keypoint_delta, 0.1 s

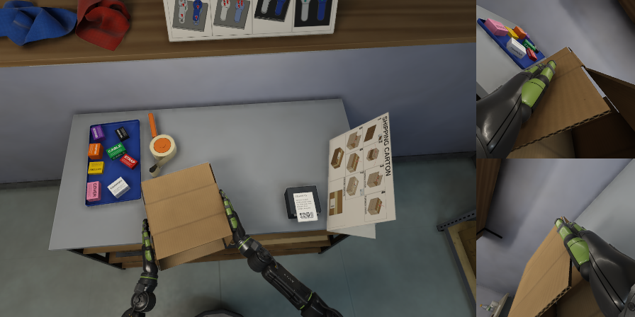R -91 1057 291, -98 -5 18, 18 4 98, 29, tips 56 104 74, 26 142 98, 5 154 101, -18 145 97, -40 123 85. L -248 1139 241, 69 3 72, 72 3 -69, 30, tips 55 -104 74, 27 -144 97, 4 -153 102, -18 -146 96, -40 -123 83. Base. Camera 1237, 1 90 44, 100 -1 0

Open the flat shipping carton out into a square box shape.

R475507493502495504500495495t501500500i498498502m500499500r500501500 L492502497502488497503492499i500500500m500500500r500501500l500504505 B500500500
